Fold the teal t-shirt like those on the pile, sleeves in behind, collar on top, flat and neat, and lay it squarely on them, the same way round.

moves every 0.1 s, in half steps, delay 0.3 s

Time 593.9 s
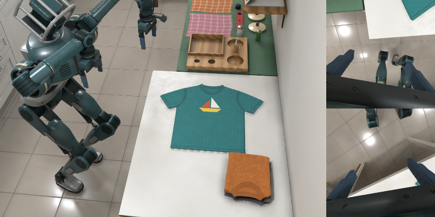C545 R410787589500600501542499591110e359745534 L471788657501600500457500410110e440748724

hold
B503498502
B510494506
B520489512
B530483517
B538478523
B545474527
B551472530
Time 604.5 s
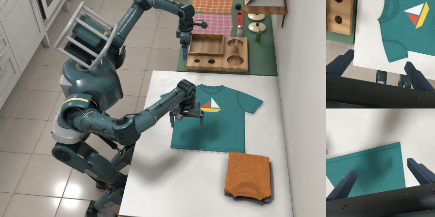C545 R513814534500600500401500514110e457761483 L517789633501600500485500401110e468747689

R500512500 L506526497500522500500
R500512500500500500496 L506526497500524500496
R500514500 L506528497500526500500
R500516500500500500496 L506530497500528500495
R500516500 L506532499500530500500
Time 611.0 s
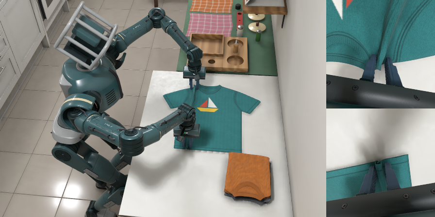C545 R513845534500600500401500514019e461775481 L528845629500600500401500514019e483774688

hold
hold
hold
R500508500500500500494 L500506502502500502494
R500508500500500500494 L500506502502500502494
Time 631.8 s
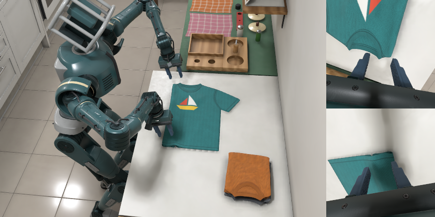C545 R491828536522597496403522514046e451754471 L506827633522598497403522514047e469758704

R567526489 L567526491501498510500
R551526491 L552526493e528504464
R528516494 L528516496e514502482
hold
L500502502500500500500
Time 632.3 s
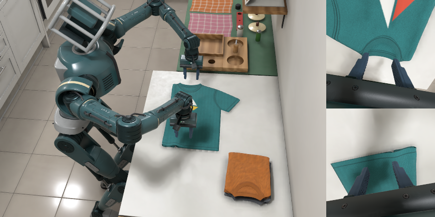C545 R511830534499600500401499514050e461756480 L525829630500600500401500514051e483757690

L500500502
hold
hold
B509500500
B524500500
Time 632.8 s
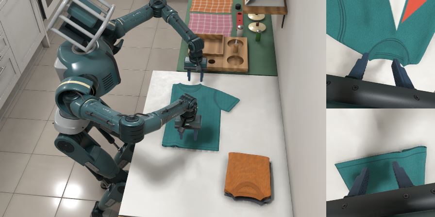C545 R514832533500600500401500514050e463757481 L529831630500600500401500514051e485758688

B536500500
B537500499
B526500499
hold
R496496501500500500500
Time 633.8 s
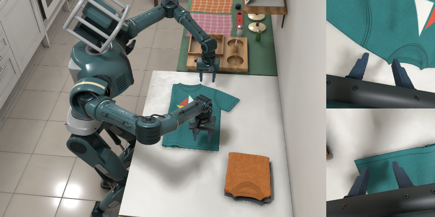C545 R529831531500600500401500514050e477757479 L544831627500600500401500514051e500758685

R500518502 L500518500
R502526502 L502526500
R502528502 L502530500
R500532502 L502532500
R500534502 L500532500
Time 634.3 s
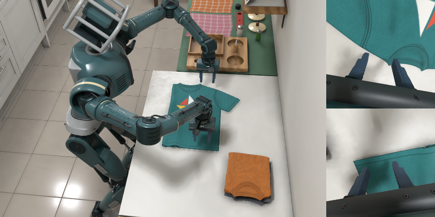C545 R529833531500600500401500514050e478758479 L544832627500600500401500514051e500759685

R500532502 L500532500
R502530502 L502530500
R502526502 L502526502
R500522502 L500522500
L500512500
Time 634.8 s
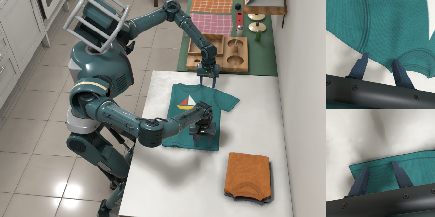C545 R530842531500600500401500514050e479763480 L544841627500600500401500514051e501763684

R500508500
hold
hold
R496508501500500500493 L496506501502500500493
R494508503500500500490 L494506501502500500490
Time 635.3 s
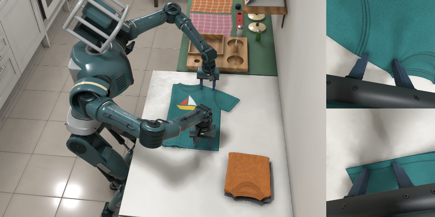C545 R530845531500600500401500514050e480765481 L545845627500600500401500514051e502765683

R492508501 L490506503
R492508501500500500493 L492506503500500502491
R490508501 L492506503
R494508499500500500495e498492498 L494506503500500500497
R492508499e500494498 L492506503e498494500
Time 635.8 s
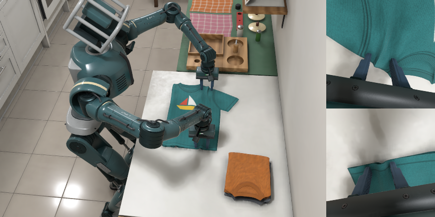C545 R529845532500600500401500514036e480765481 L543845627501600500401501514036e501764684

R494508501500500500495 L492506501500500502494
R492508501 L492506501
R492508499500500502495 L492506501500500500495
R492508499500500502500 L492506503
R492508499500500500493 L494506503500500502493
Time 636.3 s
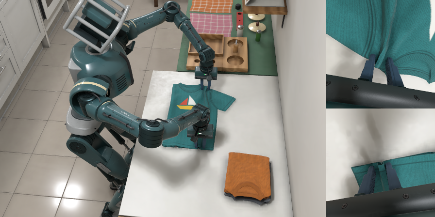C545 R527845532501600500401501514024e479763480 L542845628500600500401500514024e501763684

R490508501 L492506503
R492508501500500502494 L492506501500500500494
R492508499500500502494 L492506501500500500494
R492508499 L494506503
L494506503
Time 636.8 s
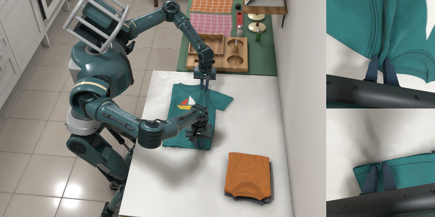C545 R526845532501600500401501514009e479763479 L540845628500600500401500514008e500763685

hold
hold
hold
R492490501 L494488503
R488472502 L490470503
R486458502 L486456502
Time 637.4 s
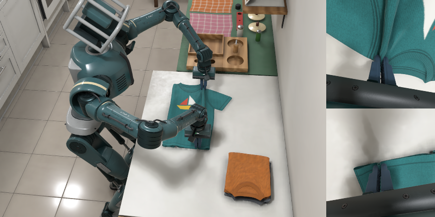C545 R525845532501600500401501514005e478763479 L539845628501600499401501514004e500763686

R482454500 L480454505
R476452501 L478452505
R472448504 L474450505
R466448504e482468488 L466448504
R462448505 L462446505
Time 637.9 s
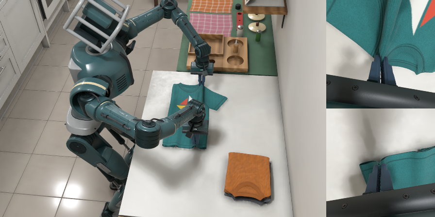C545 R522838533500600500401500514005e476760477 L536837629500600500401500514004e497760689

R458450505 L460448505
R458452505500500502500 L458452505500500502500e478476515
R457454508501500506500 L457456508503500506500e480478515
R455458508501500508500 L455458508503500510500
R454464506501500510500 L456462506501500510500
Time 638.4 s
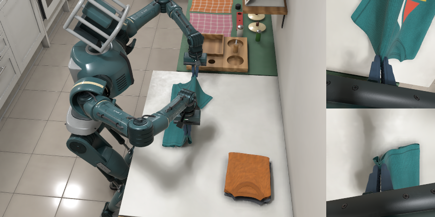C545 R512824534501600500401501514005e470752473 L527823630501600500401501514004e491755695

R456468506501500510500 L456468506501500510500
R459472507501500510500 L456472506501500510500
R458474505502500512500e490486497 L458474505501500510500
R460478505502500512500e490486497 L462478505501500510500
R464482505501500510500 L464480505501500510500
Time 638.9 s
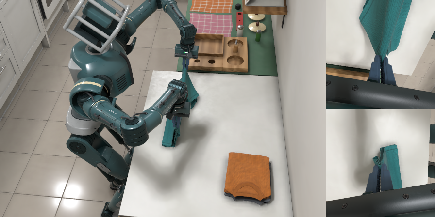C545 R500813536494600501401494514005e466748470 L515812632494600501401494514004e486751699

R469486506501500508500 L468486504501500510500
R474488505501500508500 L474488505501500508500
R486494502 L484494502
L494498501500500502500
L500500500
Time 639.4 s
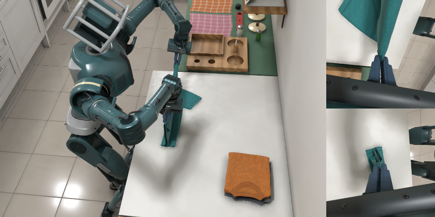C545 R490807537485599502402485514005e463745469 L505806633485599502402485514004e483751701

R500500500
hold
hold
hold
hold
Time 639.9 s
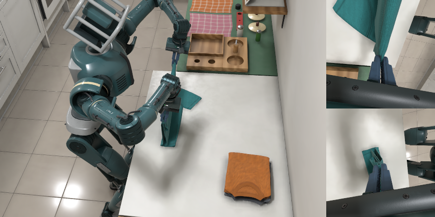C545 R488806537483598502403483514005e463745469 L503805634483598502403483514004e483751701

hold
hold
hold
hold
hold
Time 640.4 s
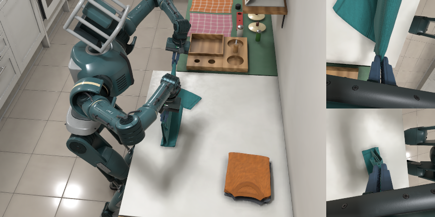C545 R488806537483598502403483514005e463745469 L503805634483598502403483514004e483751701

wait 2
R502506500501500506500 L502506500501500506500
R506512499502500512500 L506510499502500512500
R510516499502500516500 L510514499502500516500
R510516499502500518500 L510518499502500518500e522500481
R512518496502500518500 L512520498502500518500e523500479
R514520496502500518500 L514520498502500518500e525502477
R518522498503500520500 L518522498503500520500
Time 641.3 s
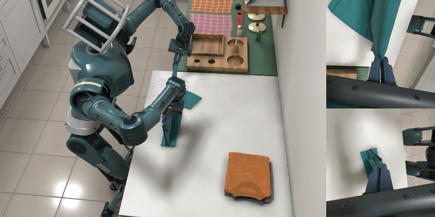C545 R490809537474596504405474514005e465747470 L504808634474596504405474514004e485751699

R520524497503500520500 L520524497503500520500
R522526497502500518500 L522526497504500518500
R524526495502500518500 L522526497504500518500
R524528495502500516500 L524526497502500516500
R524530495502500514500 L526528497502500516500
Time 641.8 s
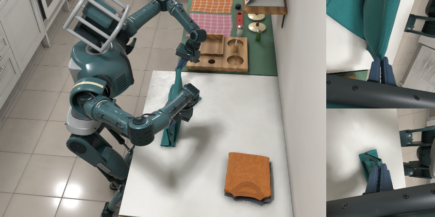C545 R494814537457590506411456513004e471752474 L509814633457590506411456513004e492752693

R524530497502500514500 L526530497502500514500
R526530497502500512500 L524530497502500512500
R526528497501500508500e519516522 L524530497501500508500
R524528495501500506500e517514520 L524530497501500506500
R524528495501500504500e517518520 L524528497501500504500
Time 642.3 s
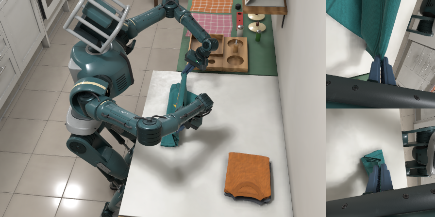C545 R501822536444582508418443512004e478759479 L516821632444582508419443512004e500757685

R524526495501500504500e514518518 L524526497501500504500
R522524497e515512520 L520524497
R518520498e510514513 L516520498
R510510499e507508509 L510512499
hold
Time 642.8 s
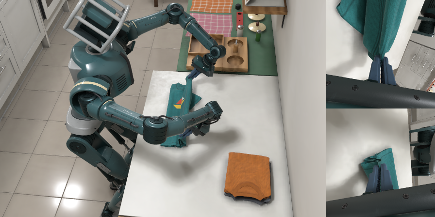C545 R507829534439579509422439511004e483764485 L522829631439579509422439511004e505762677

R500500500
R500498500500500500500
hold
hold
hold
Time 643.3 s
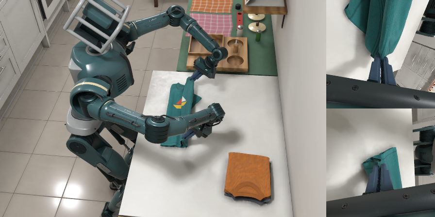C545 R509831534440579509422439511004e484765487 L524831631439579509422439511004e506764675

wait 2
R506502499 L508500499
R514502498 L516502498e506494485
R520504497 L520504497e510498481
R522504495 L522504497
R524506495 L522506497500500502500
R524508497500500502500 L522508497
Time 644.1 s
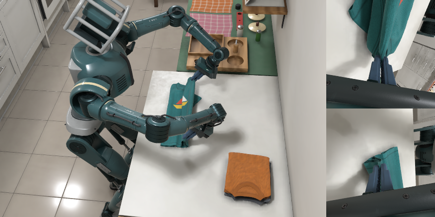C545 R511832534439579509422439511004e485766488 L526831630439579509422439511004e507764674

R524510497499500504500 L524510497500500502500
R524512497 L524512497501500504500
R522516497500500502500 L522516497
R520518495501500504500 L520518497502500502500
R518520496 L520520497
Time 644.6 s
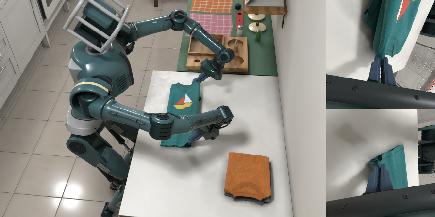C545 R517834533438578509423437511004e488768493 L532833630438578509423437511004e509766668

R516520498 L516520498
R514520498 L514520498500502500500
R514520496 L512520498
R510520499 L510520499
R506516499 L508516499
